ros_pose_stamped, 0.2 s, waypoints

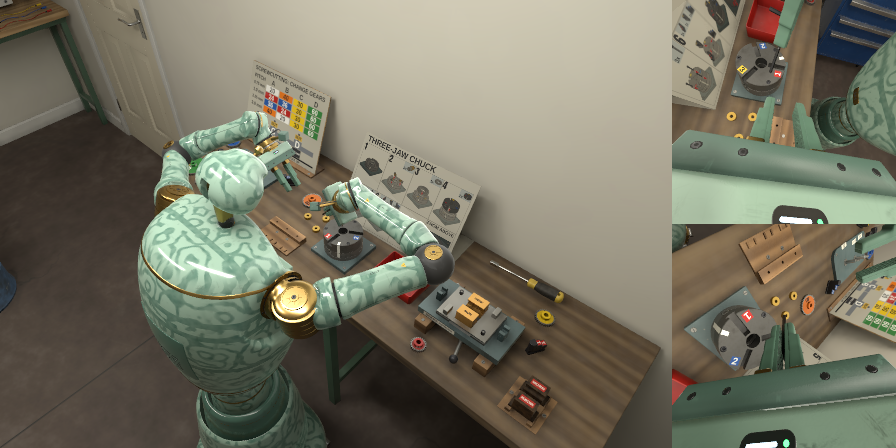R 433 20 194, 15 63 -76, 18 74 64, 5. L 414 155 229, 0 -71 -70, -100 0 0, 25. Base. Camera -298 -771 1212, 49 51 -71, 70 -72 -3
right_pose: {position: {x: 0.4333, y: 0.0203, z: 0.1940}, orientation: {x: 0.110, y: 0.933, z: 0.341, w: 0.037}}
right_gripper: {position: 0.0046}
left_pose: {position: {x: 0.4144, y: 0.1551, z: 0.2286}, orientation: {x: 0.653, y: -0.652, z: 0.271, w: 0.273}}
left_gripper: {position: 0.0246}
base: {forward: 0.0000, left: 0.0000, turn_left: 0.000}

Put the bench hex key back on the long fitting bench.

right_pose: {position: {x: 0.4309, y: 0.0182, z: 0.1969}, orientation: {x: 0.004, y: 0.926, z: 0.378, w: -0.003}}
right_gripper: {position: 0.0004}
left_pose: {position: {x: 0.4256, y: 0.1010, z: 0.2191}, orientation: {x: 0.654, y: -0.651, z: 0.273, w: 0.272}}
base: {forward: -0.0001, left: -0.0001, turn_left: 0.000}
